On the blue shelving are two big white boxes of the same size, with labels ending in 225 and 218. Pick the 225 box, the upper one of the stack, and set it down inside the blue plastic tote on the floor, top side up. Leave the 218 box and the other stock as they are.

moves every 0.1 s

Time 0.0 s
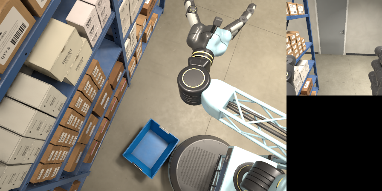C576 R557650355533512594594505466152t500408676i530590678m500590678r470590678e622617219

hold
Rt500498499i500503499m500503499r500503499
Rt500490494i500510495m500510495r500510495
Rt500480487i500520488m500520488r500520488
Rt500476482i500519488m500519488r500519488
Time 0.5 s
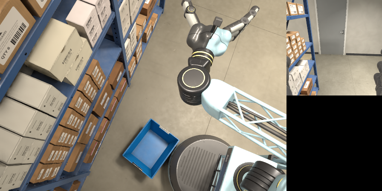C576 R557650354533512594594505466152t500395669i530604671m500604671r470604671e622617219

Rt500480484i500518487m500518487r500518487
Rt500488490i500511491m500511491r500511491
hold
Rt500498498i500503498m500503498r500503498
hold
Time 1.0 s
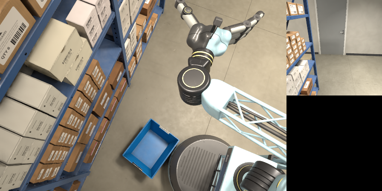C576 R557650354533512594594505466152t500380656i530618660m500618660r470618660e622617219

hold
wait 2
Re503500503
hold
hold
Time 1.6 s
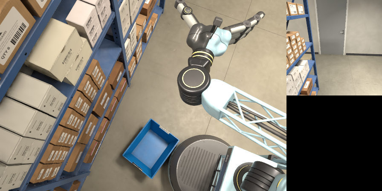C576 R557650354533512594594505466152t500381656i530619660m500619660r470619660e623617220

hold
Re503500504
hold
hold
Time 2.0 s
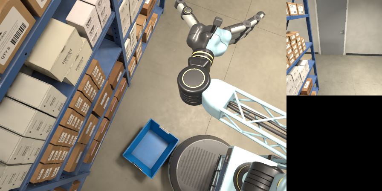C576 R557650354533512594594505466152t500381656i530619660m500619660r470619660e623617221

Re503500504
hold
hold
Re503500503
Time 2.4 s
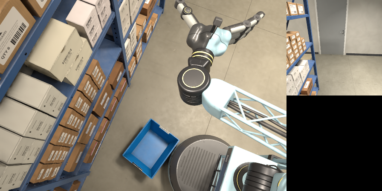C576 R558650355533512594594505466152t500381656i530619660m500619660r470619660e624617222

hold
hold
Re503500504
hold
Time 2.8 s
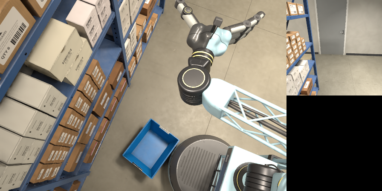C576 R558650355534512593594505466152t500381656i530619660m500619660r470619660e625617223

hold
R500499500e503500504
Re504501505
hold
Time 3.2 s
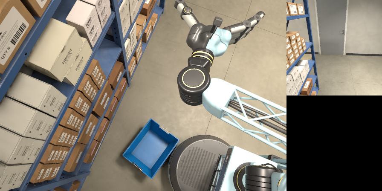C576 R557650354533512594594505466152t500381656i530619660m500619660r470619660e626617224

hold
Re503500504
hold
hold
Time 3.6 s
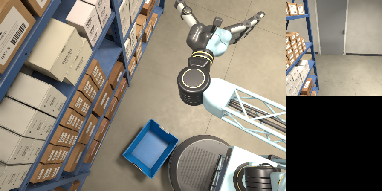C576 R557650354533512594594505466152t500381656i530619660m500619660r470619660e627618226

Re503500505
R497501498500499498500t500504504i500496502m500496502r500496502
R493504497501496496500t500507506i500492504m500492504r500492504
R487507495501493492500i500489507m500489507r500489507
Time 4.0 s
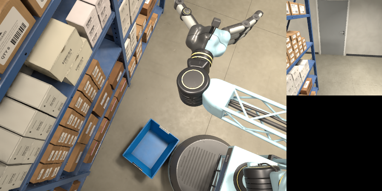C576 R557650354533511594594503467152t500382658i530616662m500616662r470616662e628618227

R481509492501489489500t500506505i500495503m500495503r500495503
R477510492501487487500t500505504i500496503m500496503r500496503
R477511492502487487500t500504504i500498502m500498502r500498502
R476512492502487487500t500502502i500497502m500497502r500497502
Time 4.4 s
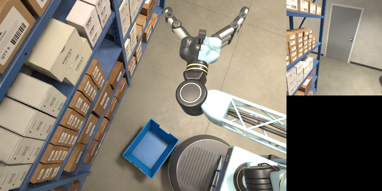C576 R547655351518505598598486483152t500389664i530608667m500608667r470608667e630618227

R475512491501486486500i500499501m500499501r500499501
R476511491501486486500t500501501
R477511491501486487500
R476511492502486487500
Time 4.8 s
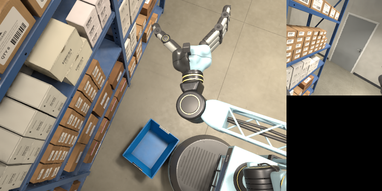C576 R537659348499501600595467501152t500390665i530607668m500607668r470607668e632618227

R476510492502486487500t500501500
R477510492501487486500
R477510492501487486500
R477511492501486487500
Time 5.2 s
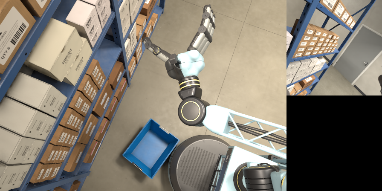C576 R527663344481501598585449516152t500391665i530607668m500607668r470607668e634618227

R477511493501486487500
R477510493501486487500
R476510493501486486500
R476510492501486486500
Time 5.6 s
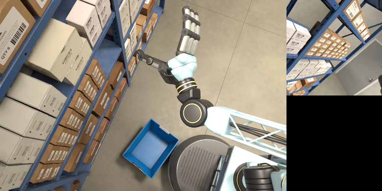C576 R516668341464504593569434530152t500391665i530607668m500607668r470607668e635618227

R477510493501486487500
R477510493501486487500
R476509493501486487500
R476509492501486487500
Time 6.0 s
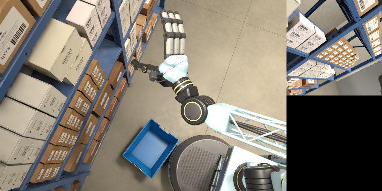C576 R506672338448511585548422540152t500391665i530607668m500607668r470607668e634618227

R476509493501487487500
R476509493501487486500
R476509493501486486500
R476509493501486487500
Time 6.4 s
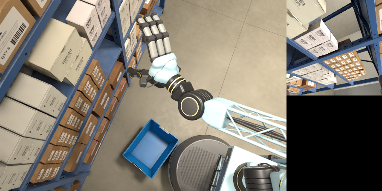C576 R497676335438519576527415544152t500391665i530607668m500607668r470607668e631618227

R476509494501487487500
R475509494501487486500
R475509493501486486500
R478508493501487488500
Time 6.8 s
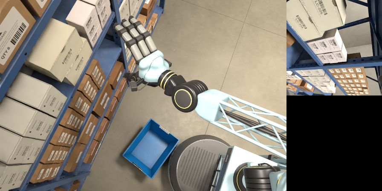C576 R487680332430531564502411545152t500391665i530607668m500607668r470607668e623617227

R482506494501490490500
R485505495501492492500
R485505495500492492500
R481506494501490490500
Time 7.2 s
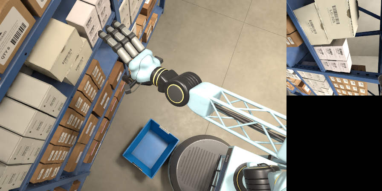C576 R479684329427542554481412543152t500391665i530607668m500607668r470607668e616617227

R476507493501487488500e469502494
R474508492501486487500e461504490
R470508492501485486500e452506488
R466509494501486485500
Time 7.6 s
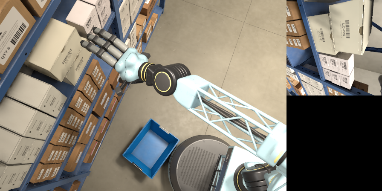C576 R468687326427554541458416535152t500391665i530607668m500607668r470607668e602619223

R466511499501488486500
R463509506500491489500
R460508511499494491500
R456506515498497493500
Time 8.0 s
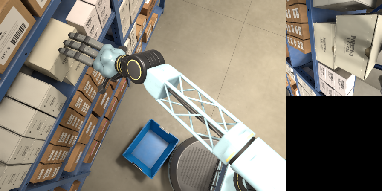C576 R453691328433567532440425529152t500391665i530607668m500607668r470607668e577625222

R457505518498499495500e441527510
R465504516498500497500e453524510
R475503512499500498500
R488500506
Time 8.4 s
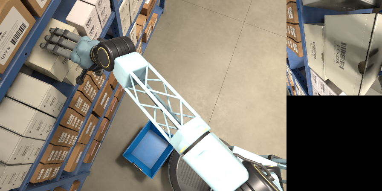C576 R439693334437572529434431530152t500391665i530607668m500607668r470607668e557635226

R497499502500500500500
hold
hold
R496499502
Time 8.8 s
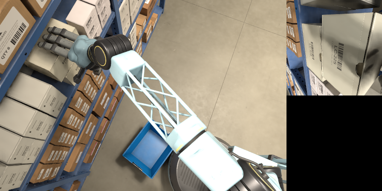C576 R438693334437572529434431530152t500391665i530607668m500607668r470607668e556636227

R491499504500500500500
R483499507499500498500
R476499509498500497500
R472499510498500497500
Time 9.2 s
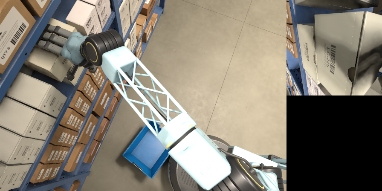C576 R432692337439574528433433531152t500391665i530607668m500607668r470607668e549641230

R472500510499500497500
R477500509499500498500
R481501508499500498500
R483502508499500498500
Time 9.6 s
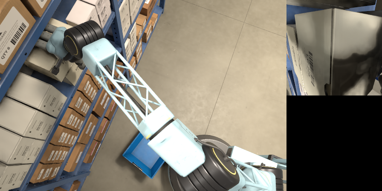C576 R423693340442577527430436533152t500391665i530607668m500607668r470607668e540649237

R484502508499500498500e482520515
R486503507498499497500
R489505505498499497500
R493506504498500497500
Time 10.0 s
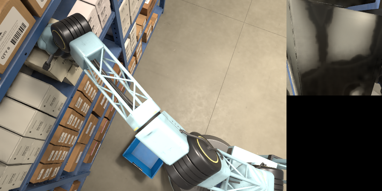C576 R416694343446581524427441534152t500391665i530607668m500607668r470607668e533658244

R495506502499500497500
R497503501499500498500
hold
hold
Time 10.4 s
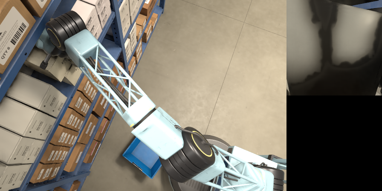C576 R415696344449583523425444535152t500391665i530607668m500607668r470607668e531661248

hold
R501501499500500499500
R503501498500500498500
R505500497
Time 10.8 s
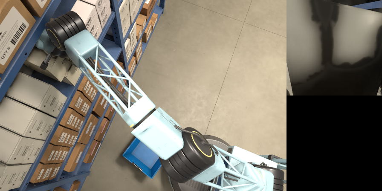C576 R415696343450583523425444535152t500391665i530607668m500607668r470607668e531661247

R508499496499499498500
R511498496499499497500i500499500m500499500r500499500
R513497496498499495500
R514496495498499495500i500498501m500498501r500498501
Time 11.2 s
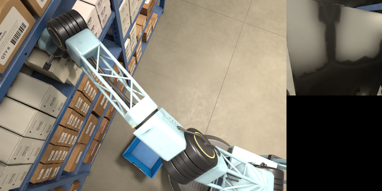C576 R420695341454586521421449535152t500391665i530608667m500608667r470608667e532659247

R514495494497499494500
R514495494497499494500i500498501m500498501r500498501
R513495495497499494500i500498501m500498501
R511495496497499494500r500498501
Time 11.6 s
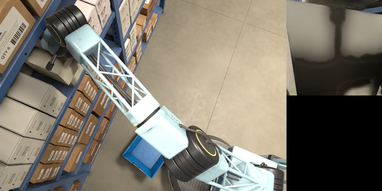C576 R425693339459590518418455535152t500391665i530607667m500607667r470607667e533659248

R511495496498499494500i500498501
R510496496498499495500
R510496496498500496500
R509495496
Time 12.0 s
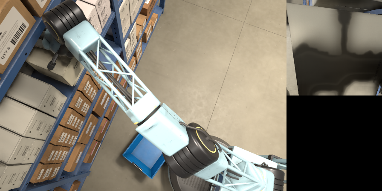C576 R429691337466593515414463536152t500391665i530607667m500607667r470606668e533659250

R508496497499500498500
R508495497
R507495497r500499501
R506495497500500499500
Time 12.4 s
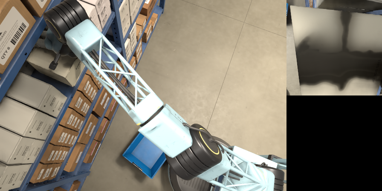C576 R432689336467593514414464536152t500391665i530607667m500607667r470607668e534657249

R505497498
R503499499i500499501m500499501
hold
hold
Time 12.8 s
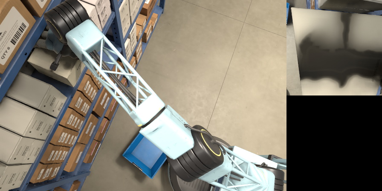C576 R433689336467593515414464536152t500391665i530607668m500607668r470607668e535657248

hold
R501499500499500499500t500501501
R502497500t500504503i500499500
R503496500t500508505m500499500r500499500
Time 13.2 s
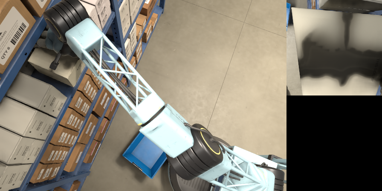C576 R434688336468594514413465536152t500393667i530606668m500606668r470606668e535657249

R503495499t500510507
R503494498499500500500t500510507i500501499
R503493498499500499500t500506504i500502499m500501500r500501500
R504494499t500501500i500499501m500498501r500498501
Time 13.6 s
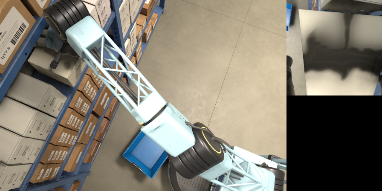C576 R435686335469594513413466537152t500402673i530607667m500606668r470606668e536657250

R503495499t500508503i500494504m500493504r500493504
R503495498t500517506i500489506m500488506r500488506
R503496499499500499500t500519506i500489505m500488505r500488505
Rt500517506i500489506m500488506r500488506
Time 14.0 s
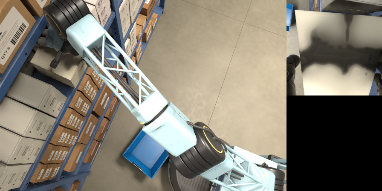C576 R436684335470594512413467537152t500418678i530597673m500596673r470596673e536656250

Rt500511504i500492504m500492504r500492504
R500500500t500515505i500484508m500484508r500484508
Rt500482494i500497503m500496504r500498503
Rt500478492i500499502m500498503r500498503
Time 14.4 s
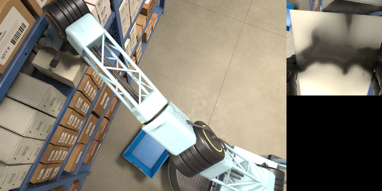C576 R436684335469594512413467537152t500415679i530591677m500591677r470591677e536657251

Rt500479491m500500502r500500502
Rt500490496i500500501r500500501
Rt500501500i500501500m500501500r500501500
Rt500508503i500497501m500497500r500498500e498501497
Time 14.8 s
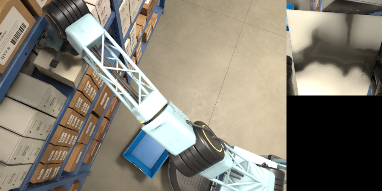C576 R436684335470595512413467537152t500401673i530591678m500591678r470591678e536657251

R500499500501500501500i500499500m500499500r500499500
R500499500501500502500t500509504i500496501m500497501r500496501
R500498499501500503500t500502501i500499500m500500499r500499500
R500498500501500503500t500501500m500501500r500501500
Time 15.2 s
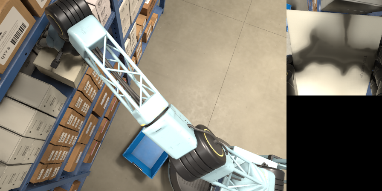C576 R436683335467593513414464536152t500410677i530588679m500589679r470588679e536655248

R500498500502500503500t500507502i500497501m500497501r500498501
R500499500502500503500t500515505i500493503m500493503r500493503
R500499500t500517505i500491503m500490503r500491503
R500499500501500502500m500493502
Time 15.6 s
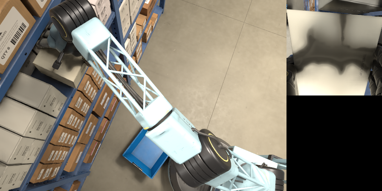C576 R436683335464592515415461536146t500417679i530586679m500586680r470586680e538653245

R499499501t500511503i500492502m500493502r500493502
Rt500510503i500493502m500494502
Rt500509502m500495501r500495501
Rt500509502i500495501m500496501r500496501
Rt500511503i500494502m500495502r500495502
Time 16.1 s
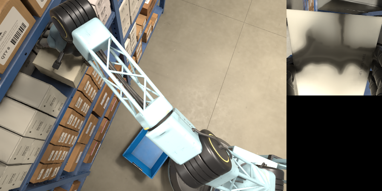C576 R436683335463592515415460535146t500416678i530585679m500585680r470585680e538652245

Rt500521505i500489503m500490503r500490503
Rt500522505i500488503m500488503r500489503
Rt500524504i500486503m500487503r500487503
hold
hold
Rr500489503
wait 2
R502498499
R503498499
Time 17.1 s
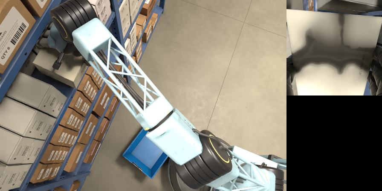C576 R436683335463592515415460535144t500417678i530584679m500584680r470584680e538652244

R504497498
R504496498
R503496498
hold
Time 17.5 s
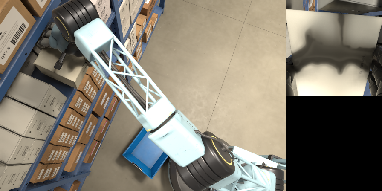C576 R437682334463592515415460535144t500417678i530584679m500584680r470584680e539651243

R501497500
hold
hold
hold
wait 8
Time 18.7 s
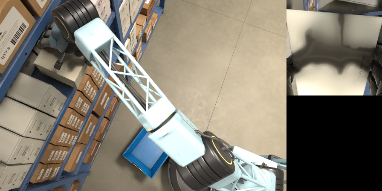C576 R437682334463592515415460535144t500417678i530584679m500584680r470584680e540651244

R503498498
R506496497
R509495496
R510495496
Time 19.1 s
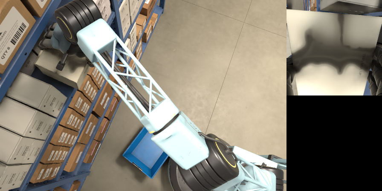C576 R439681333463592515415460535144t500417678i530584679m500584680r470584680e541649242

R513496495499500498500
R517496493498500496500
R521496491498501496500
R524497490498501496500e508492489
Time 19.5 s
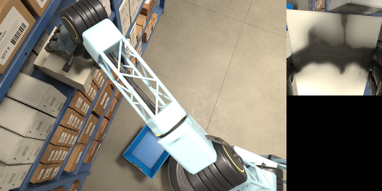C576 R445680331466593514414464536144t500417678i530584679m500584680r470584680e544646239

R529498488498500494500
R533499486498500493500
R539501483497500492500
R542504481496500492500
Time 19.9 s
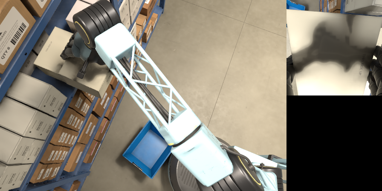C576 R458681325474596511412472538144t500417678i530584679m500584680r470584680e550640233

R539513480497501493500e519485479
R535523480498501494500
R529534478498502495500
R525543478499502497500
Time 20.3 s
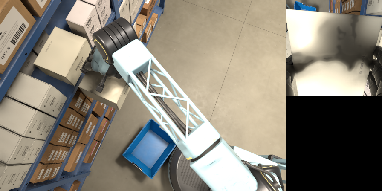C576 R473690317482598508410480540144t500417678i530584679m500584680r470584680e559634224

R521549479499503499500
R519550478500503499500e518491480
R519549478e514493482
R518550479500502499500
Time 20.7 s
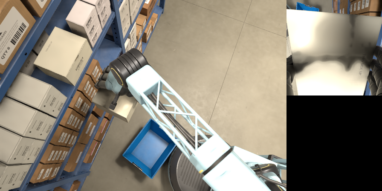C576 R482714307483598508412481543144t500417678i530584679m500584680r470584680e567630216

R518550480500503500500
R519550480500503500500
R518550479500502500500e507497491
R518549479500502500500e503499491
